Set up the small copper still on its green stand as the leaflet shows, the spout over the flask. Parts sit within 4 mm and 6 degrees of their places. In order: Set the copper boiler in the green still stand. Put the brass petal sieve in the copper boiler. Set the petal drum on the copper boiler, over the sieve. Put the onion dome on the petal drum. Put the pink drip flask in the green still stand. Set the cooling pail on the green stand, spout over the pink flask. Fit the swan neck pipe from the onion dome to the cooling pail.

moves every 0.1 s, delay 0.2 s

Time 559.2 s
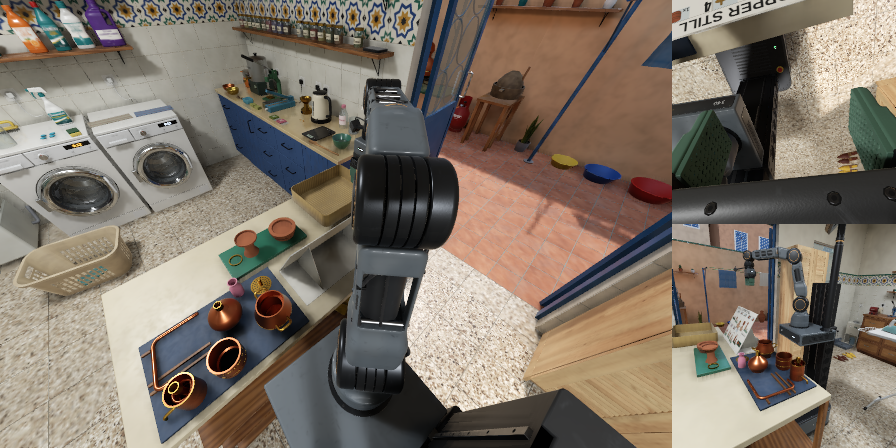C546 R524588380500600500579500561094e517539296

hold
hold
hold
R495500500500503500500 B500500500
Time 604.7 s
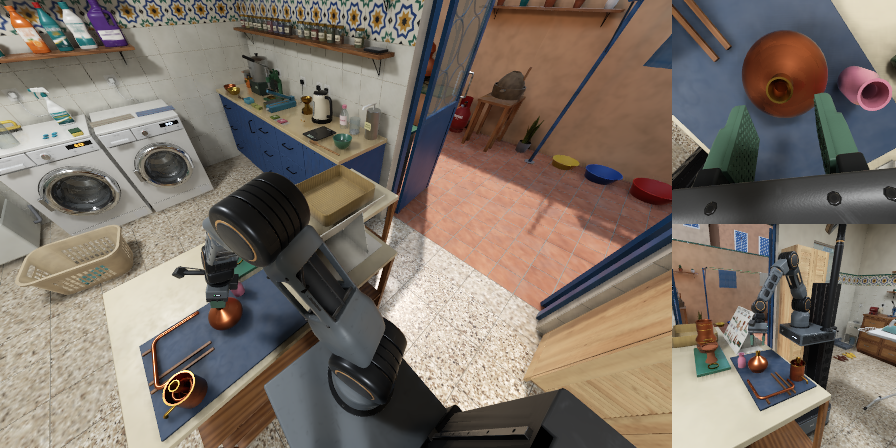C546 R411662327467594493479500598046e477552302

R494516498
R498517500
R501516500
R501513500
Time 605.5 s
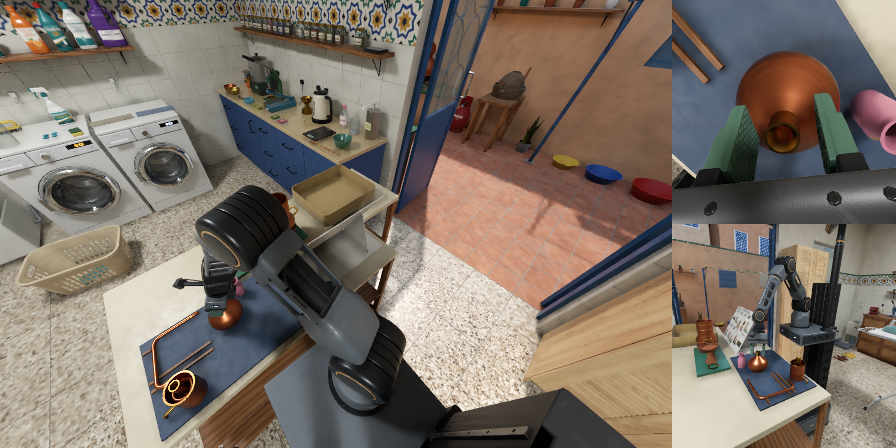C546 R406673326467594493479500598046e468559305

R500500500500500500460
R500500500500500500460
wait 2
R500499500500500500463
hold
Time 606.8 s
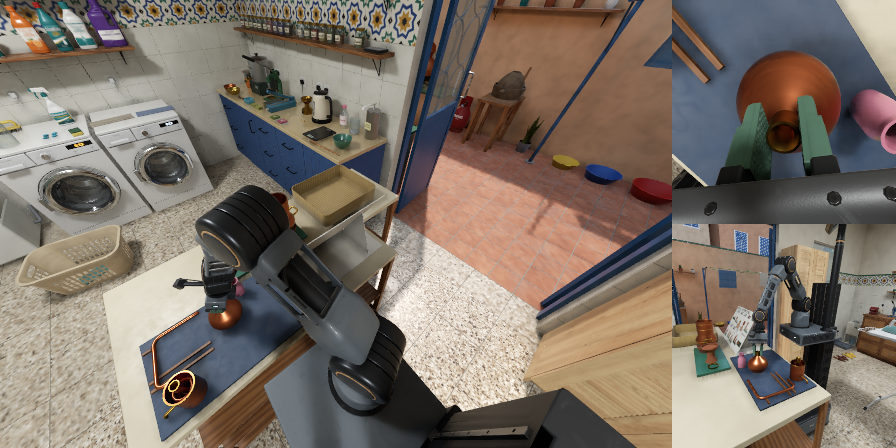C546 R407673326467594493479500598024e468559305

R502468503
R504458506
R509453512
R514454518500501500500
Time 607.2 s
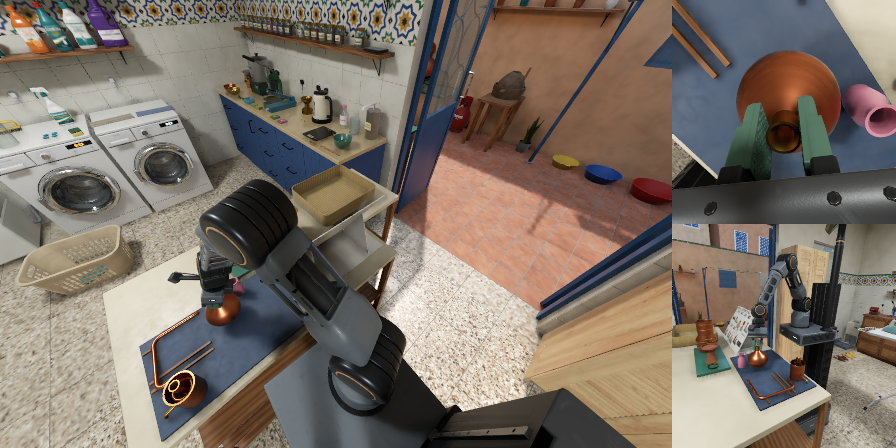C546 R407663327467594493479500598024e472555303

R517460524500505500500
R519466527500509500500
R521472530500514500500
R523476533500517500500
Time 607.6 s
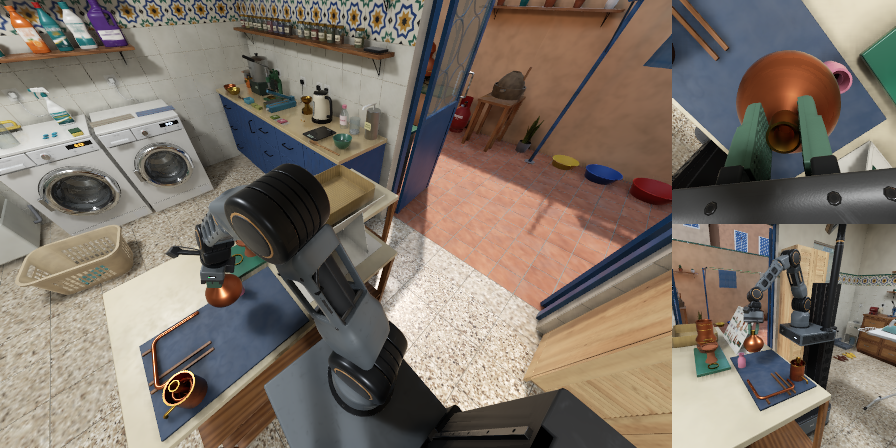C546 R413645335466594494484500599024e483547300

R526479536500517500500
R529480540500516500500
R531481542500516500500
R531481542501515500500
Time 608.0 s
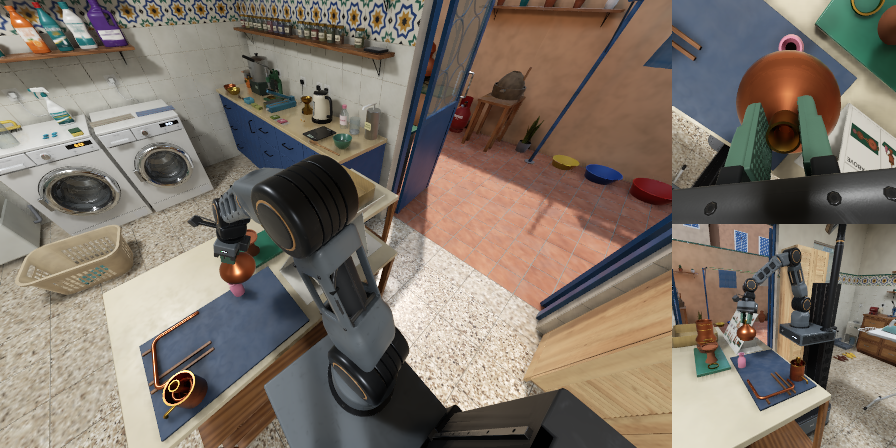C546 R424635349466594502507501600024e492544299

R530481542501515500500
R530482542500515500500
R530482542500515500500
R530482541500514500500
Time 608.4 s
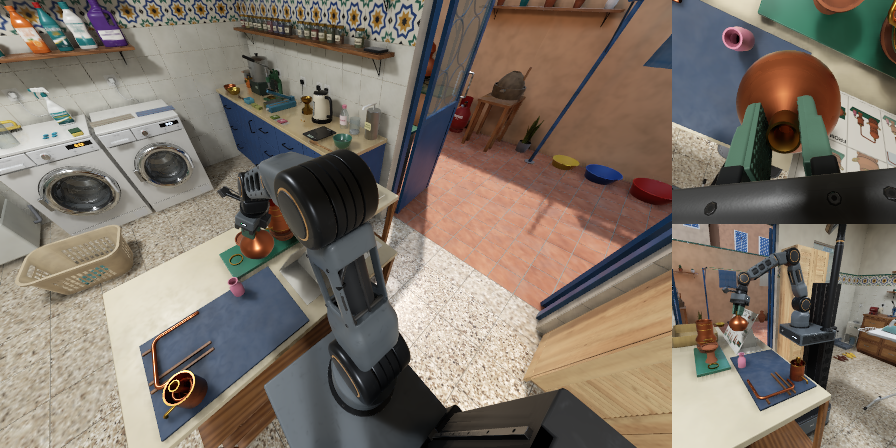C546 R437627367467594510529500596024e498543301

R528483538501513500500
R524485533501512500500
R518489524500509500500
R512493516500506500500
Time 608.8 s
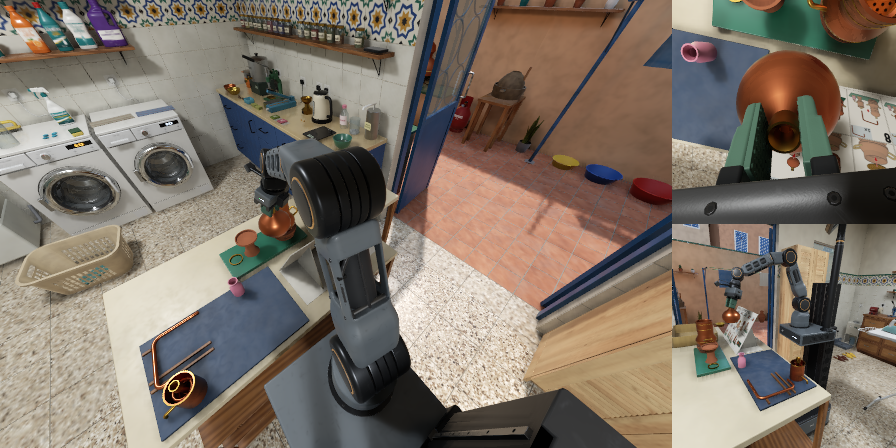C546 R449620384470594516548500588024e501544305

R506496508
hold
hold
hold
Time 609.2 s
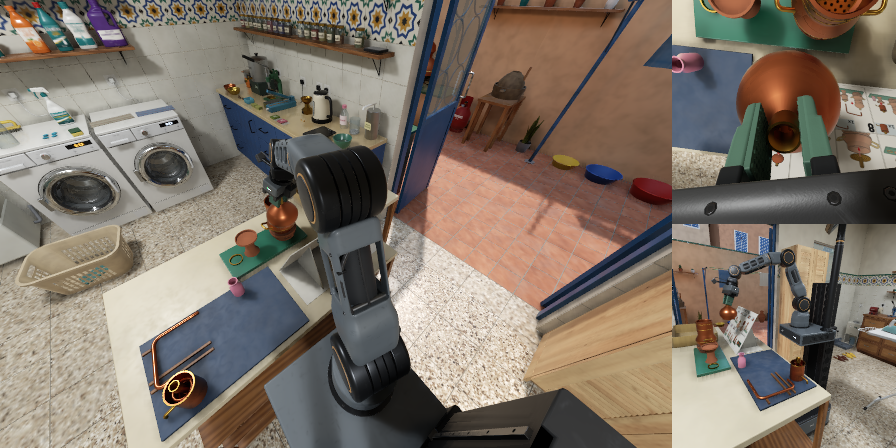C546 R453618390471594518554500584024e502544308

R496499507
R493499515
R490500522
R489500527
R488499529
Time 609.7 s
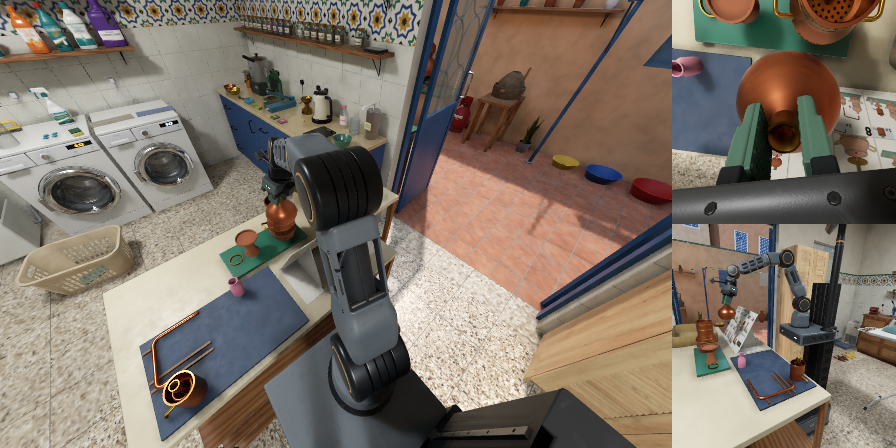C546 R452618393471594518554500584024e500546311

R487500530
R487499529
R487499529
R488499528
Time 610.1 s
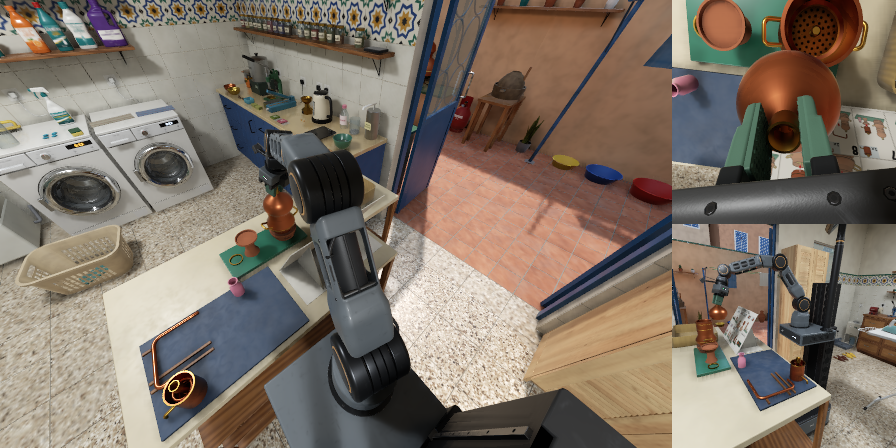C546 R447618405471594518554500584024e496553321

R489501526
R491501521
R493502516
R495503512
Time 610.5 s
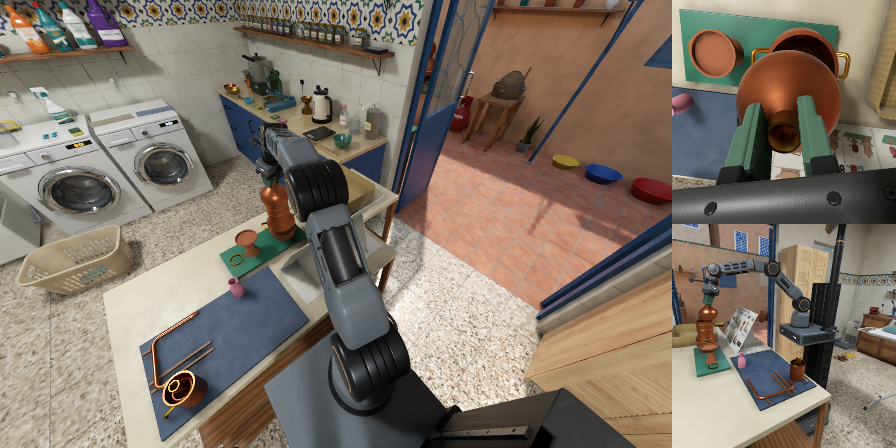C546 R441618416471594518554500584024e491563331

R497504509501500500500
R498503505
hold
hold
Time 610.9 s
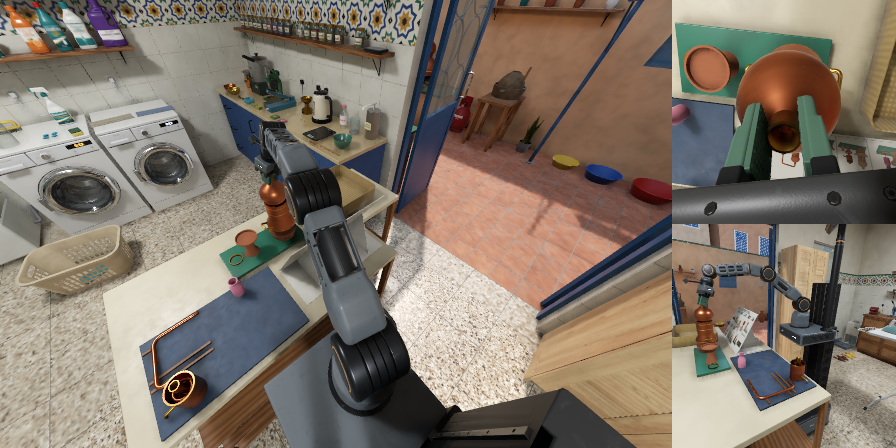C546 R439619422471594519554500584024e489570336

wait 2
R501499500
R502500500
R502502500
R501504499
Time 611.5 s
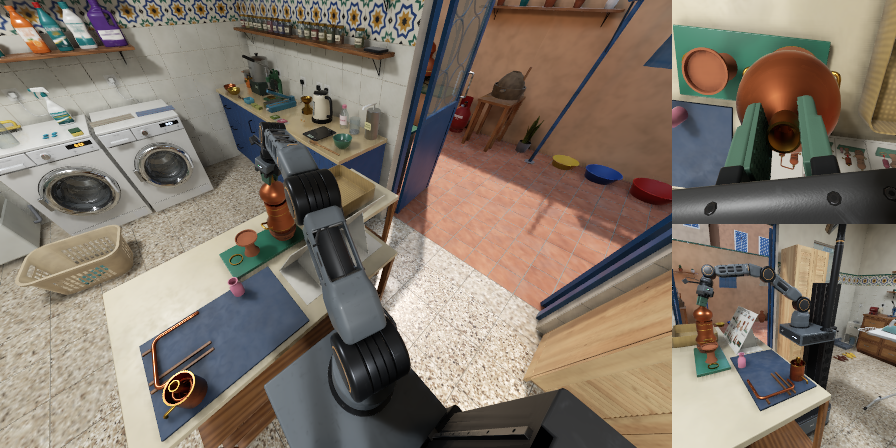C546 R439620423471594519554500584024e489571337

R500504499
R500504499
R500504500
R500504500
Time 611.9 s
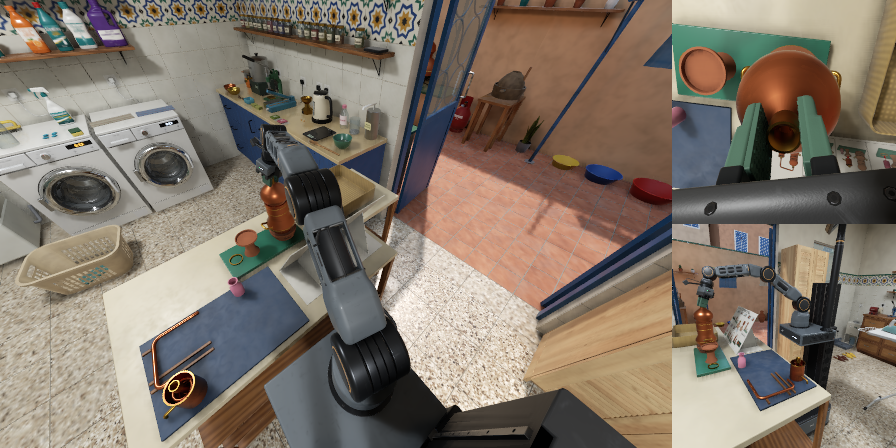C546 R439622423471594519554500584024e489570337

R500504500
R500504500
R501504500
R501504500
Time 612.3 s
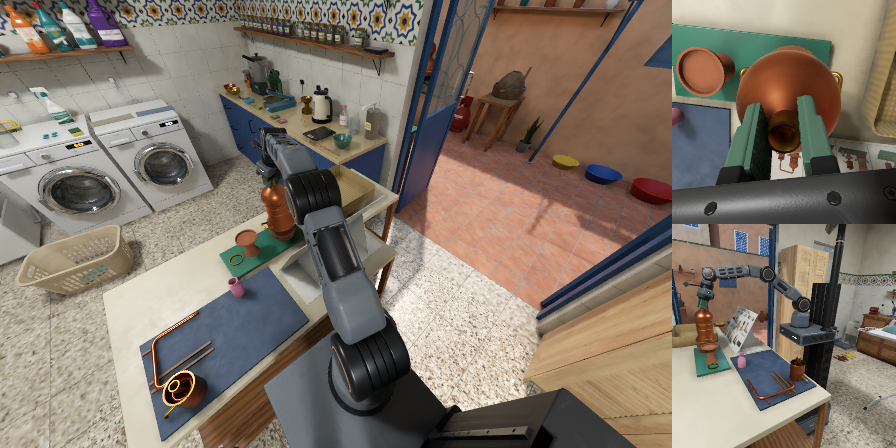C546 R439624423471594519554500584024e489571337

R500499500
hold
hold
hold
hold
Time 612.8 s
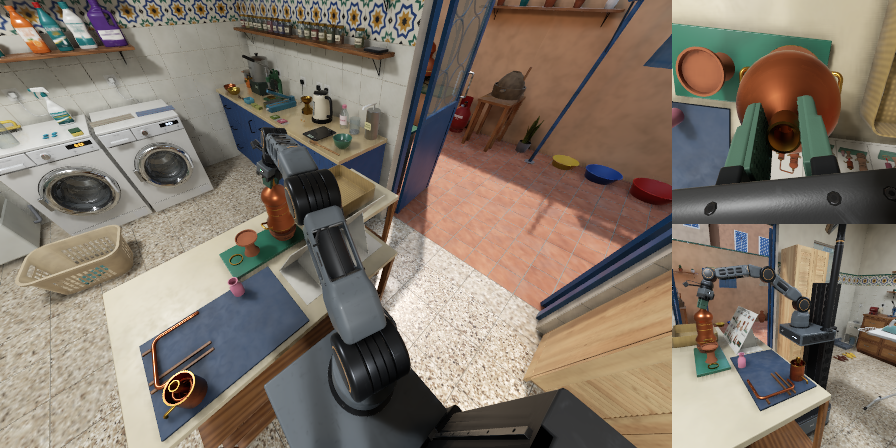C546 R439624423471594519554500584024e489571337

hold
R500500500500500500522
hold
hold
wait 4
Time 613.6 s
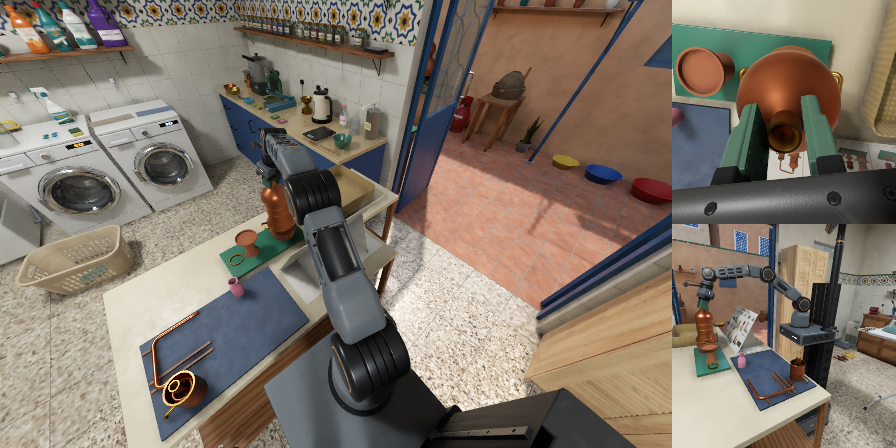C546 R439624423471594519554500584033e489571337

hold
R501497500
R501489500
R500479499
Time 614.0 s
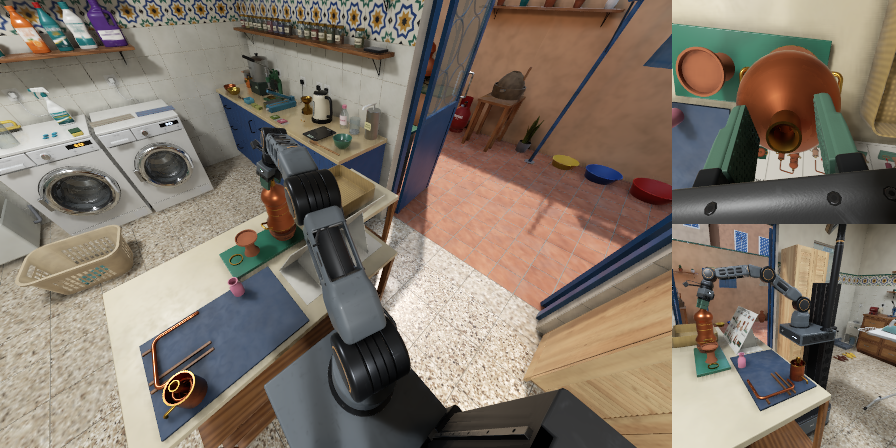C546 R439624423471594519554500584046e489571337

R498470496
R496469490500500500516
R492480479500501500500
R489494470499504500500
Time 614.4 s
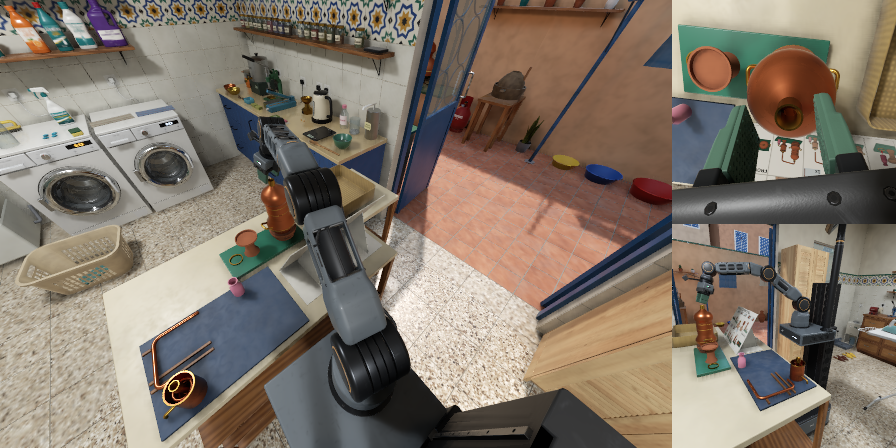C546 R439614421471594519554500584046e489570336

R489507466498510499500
R489515466497515498500
R487522462497517498500
R485527458497516498500
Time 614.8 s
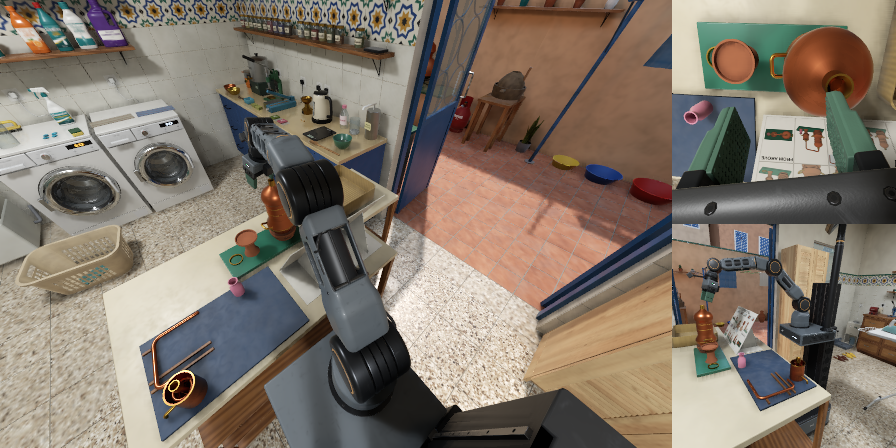C546 R435613409474594520563501578062e489560327

R485529456497514498500
R486530457497513498500
R486530457497513498500
R485530457497513498500
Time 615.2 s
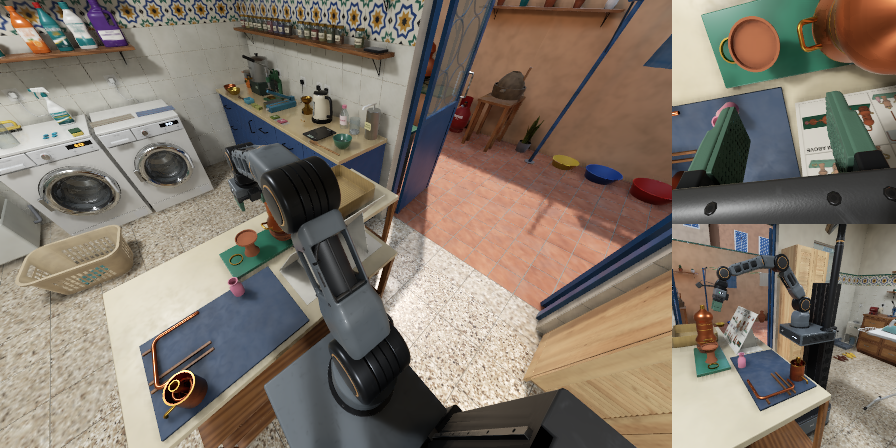C546 R428624391481596521579502562062e487554317

R485530457498513499500
R486531457498513499500
R486530457497513499500
R485530457497514498500
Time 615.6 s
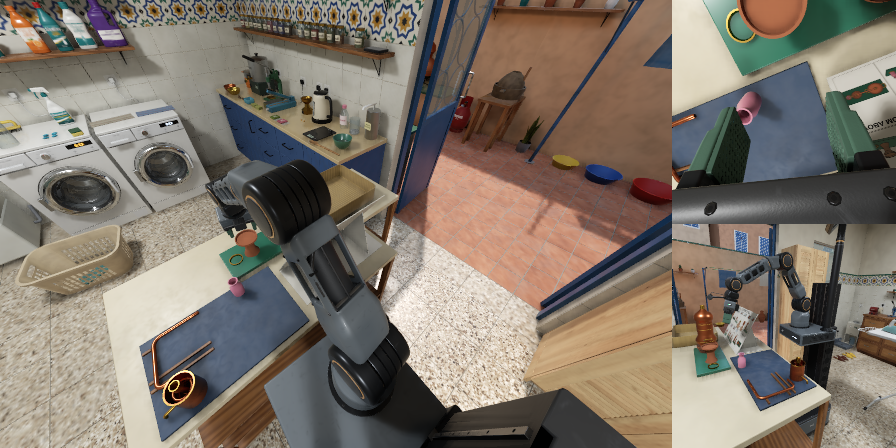C546 R422638373487597521589502546062e483552311

R486530459497516498500
R488529461497516498500
R489526466497514499500
R490526470498510499500
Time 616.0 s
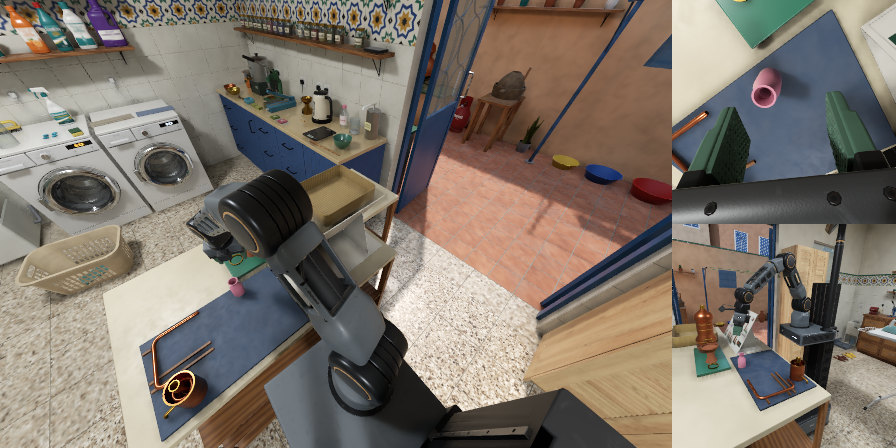C546 R416651355494598519597501525062e477553306

R490527473499506500500
R492528477499502500500
R496524487
R499517496
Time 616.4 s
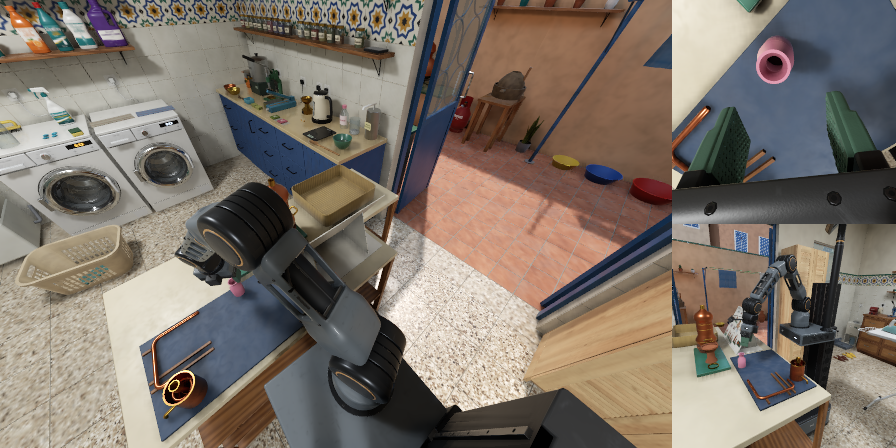C546 R412662342498598518599500512062e470557304

hold
R500502500
hold
hold
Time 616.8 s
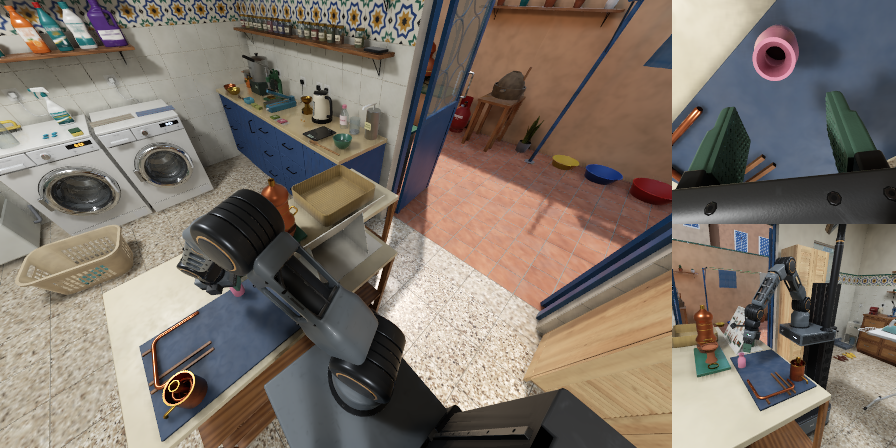C546 R411668340498598517599500513062e466560304

R499502508
R497505517
R497510521
R497514520
R498518513
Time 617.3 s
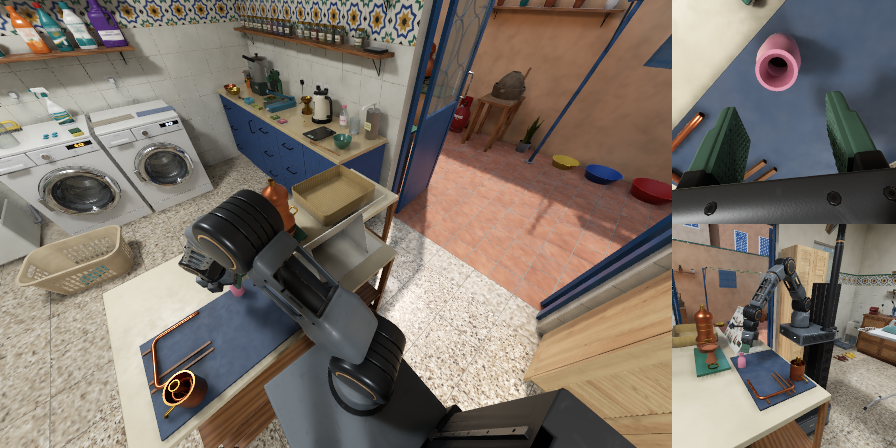C546 R411669344498599517599500513062e465562306

R499521507
R500522502
R500521500
R500518500
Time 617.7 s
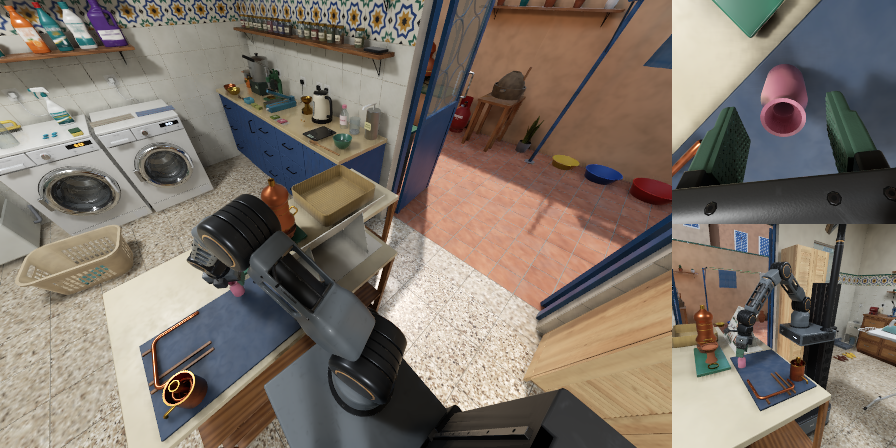C546 R410677350498599517599500513062e462568310

R500515500
R500509500
hold
hold
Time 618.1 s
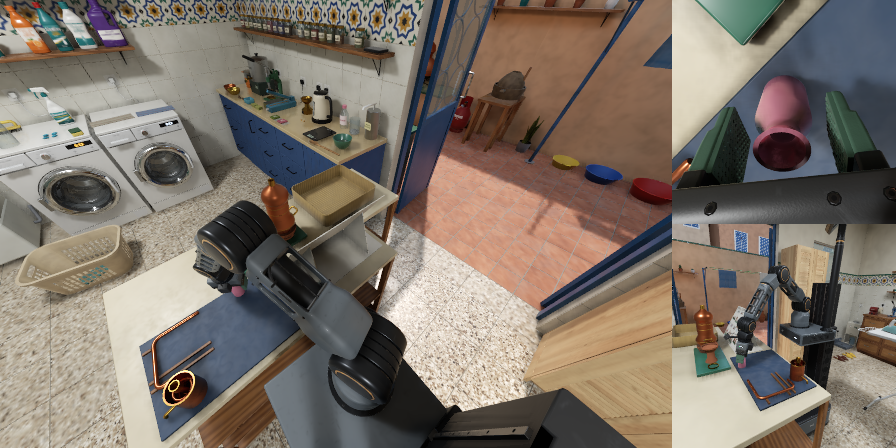C546 R410685350498599517599500513062e459573312

R500500500500500500460
R500500500500500500460
R500500500500500500460
hold
R501500500500500500460
R501500500500500500460
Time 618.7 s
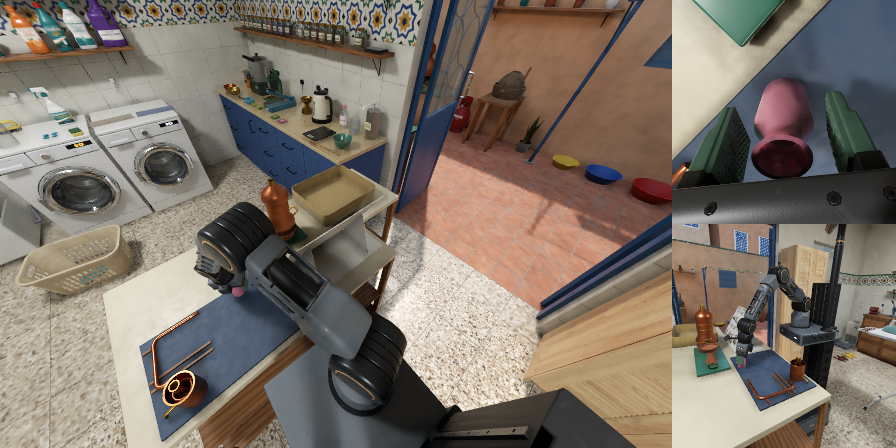C546 R409685350498598517599500513060e459574312

R500500500500500500460
R500500500500500500490
R500500500500500500490
R500500500500500500490
hold
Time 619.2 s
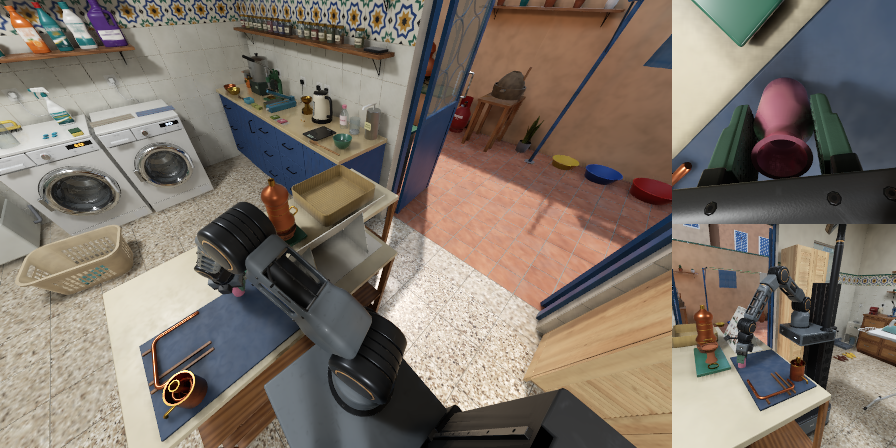C546 R410685350498598517599500513041e459573312

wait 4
R500492500
R499484502
R495480511
R490483520500501500500
R488489524500507500500
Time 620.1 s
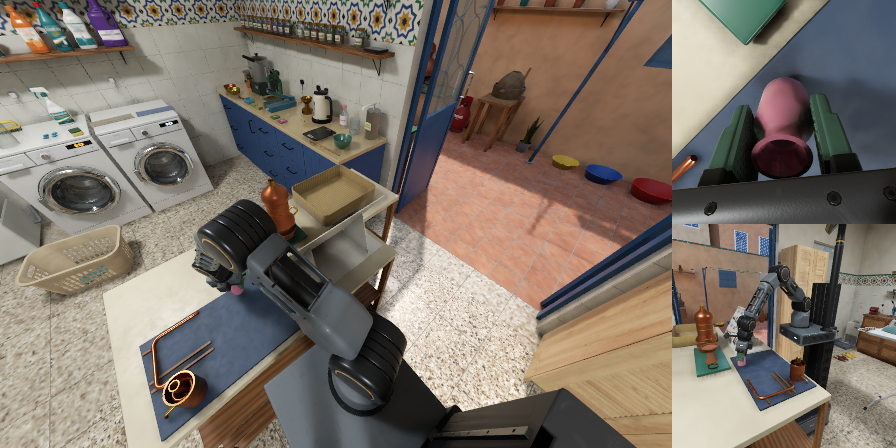C546 R409681350498598517599500513041e460572312

R489495525500514500500
R488498526500518500500
R487499528500518500500
R486501530501518500500
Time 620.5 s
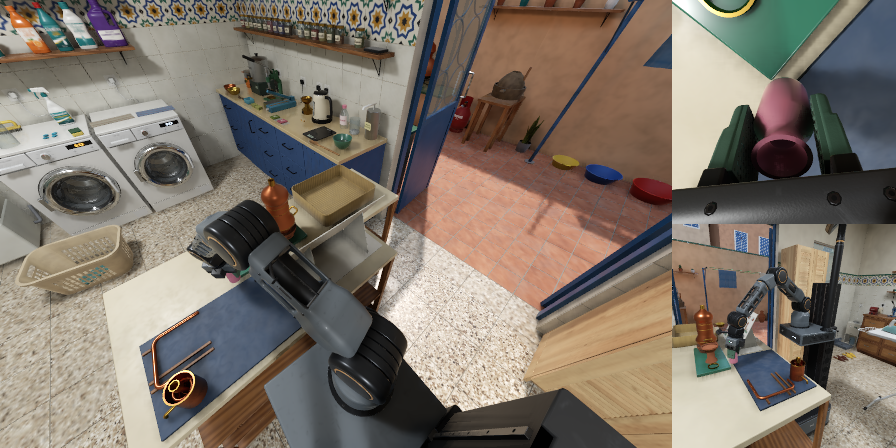C546 R404677361500599517600500499041e460575315

R486501531501518500500
R486502530500517500500
R487502528500515501500
R489502522501510501500
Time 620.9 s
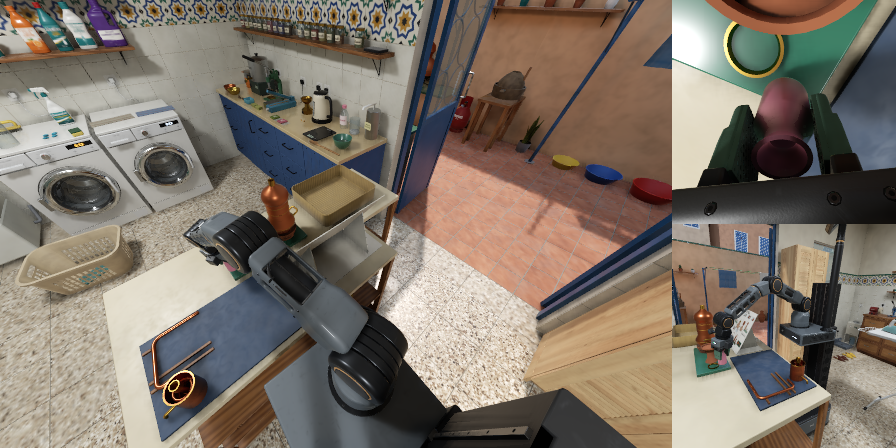C546 R398677373505598516596499473041e457586321

R492500514501506500500
R497500507500504500500
hold
R500500500
